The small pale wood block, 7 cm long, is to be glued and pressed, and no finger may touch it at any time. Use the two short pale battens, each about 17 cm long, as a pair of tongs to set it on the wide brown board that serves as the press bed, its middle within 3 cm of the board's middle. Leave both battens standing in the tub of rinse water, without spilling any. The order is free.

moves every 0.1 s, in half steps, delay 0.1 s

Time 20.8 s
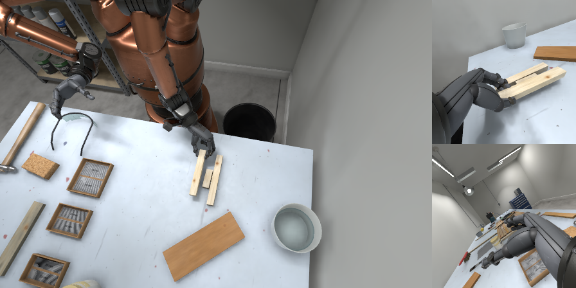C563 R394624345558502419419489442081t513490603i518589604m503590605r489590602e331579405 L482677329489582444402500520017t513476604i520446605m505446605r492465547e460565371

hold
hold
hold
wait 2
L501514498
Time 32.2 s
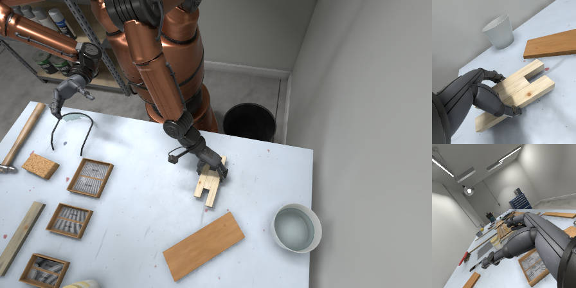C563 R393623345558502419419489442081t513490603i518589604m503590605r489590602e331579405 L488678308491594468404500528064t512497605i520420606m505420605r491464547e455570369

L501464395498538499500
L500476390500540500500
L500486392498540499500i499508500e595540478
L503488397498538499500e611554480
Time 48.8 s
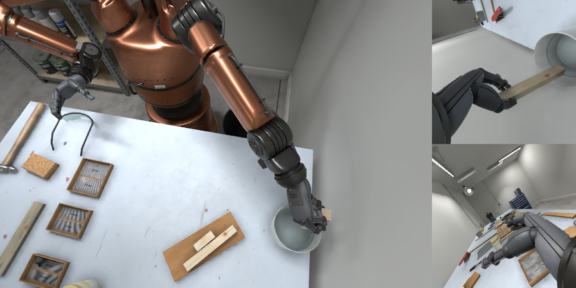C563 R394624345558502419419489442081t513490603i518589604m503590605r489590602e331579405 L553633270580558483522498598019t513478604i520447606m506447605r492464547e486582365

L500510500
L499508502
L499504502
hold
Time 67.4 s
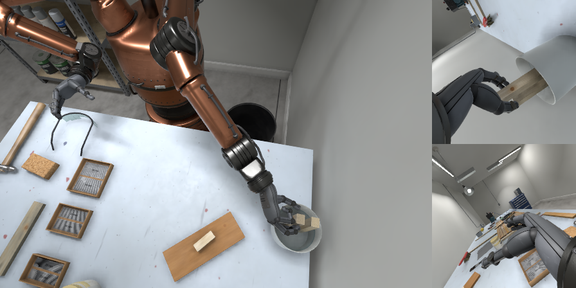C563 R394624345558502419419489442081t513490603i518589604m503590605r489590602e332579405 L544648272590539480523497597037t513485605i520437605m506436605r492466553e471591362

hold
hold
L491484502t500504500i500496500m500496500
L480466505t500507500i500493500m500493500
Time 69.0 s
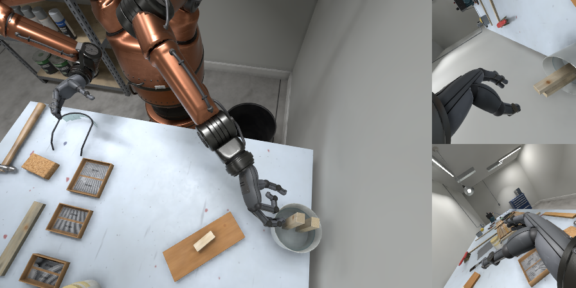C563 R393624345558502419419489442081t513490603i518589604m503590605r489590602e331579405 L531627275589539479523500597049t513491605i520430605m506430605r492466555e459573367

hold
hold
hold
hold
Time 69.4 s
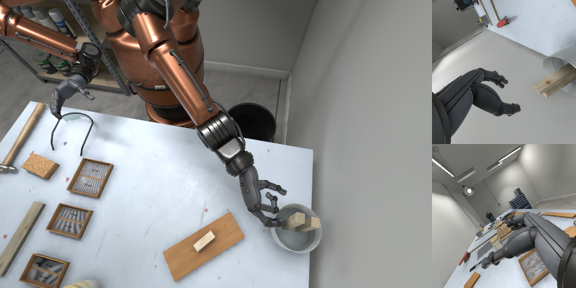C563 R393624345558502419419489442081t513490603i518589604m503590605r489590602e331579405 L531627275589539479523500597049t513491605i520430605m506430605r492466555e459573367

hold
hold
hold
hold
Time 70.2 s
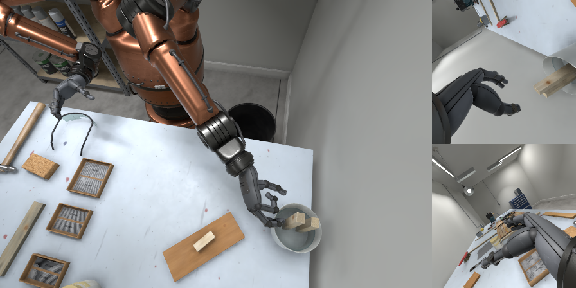C563 R393624345558502419419489442081t513490603i518589604m503590605r489590602e331579405 L531627275589539479523500597049t513491605i520430605m506430605r492466555e459573367

hold
hold
hold
hold
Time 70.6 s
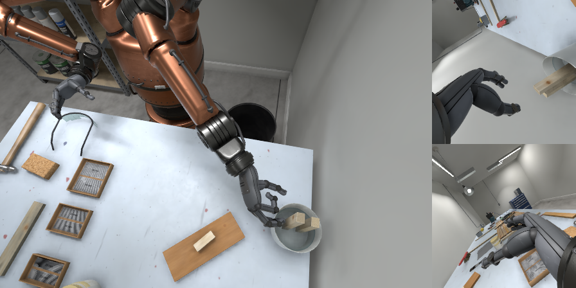C563 R393624345558502419419489442081t513490603i518589604m503590605r489590602e331579405 L531627275589539479523500597049t513491605i520430605m506430605r492466555e459573367

done
